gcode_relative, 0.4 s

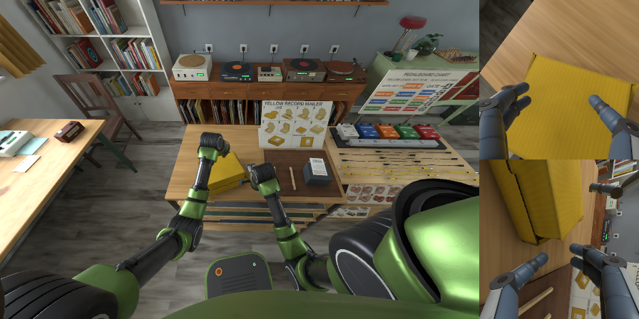R 526 -143 115, 77 7 -63, 63 4 77, 32, tips 0 -25 146, 12 24 147, -12 24 147. L 630 26 132, 20 30 -93, 43 -88 -19, 89, tips 0 55 145, 12 -53 147, -12 -51 147. Base. Head -10 54. Camera 106 -14 833, 58 -10 -81, -17 -99 0

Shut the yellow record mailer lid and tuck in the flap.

T1 G91 G1 X58.4 Y-90.8 Z4.7 A-0.1 B1.2 C-27.4 S32.5
T2 G91 G1 X-65.5 Y-20.8 Z-10.7 A-5.9 B-2.9 C-12.3 S90.0
T2 M100 (middle) 0.0 -1.2 -0.3
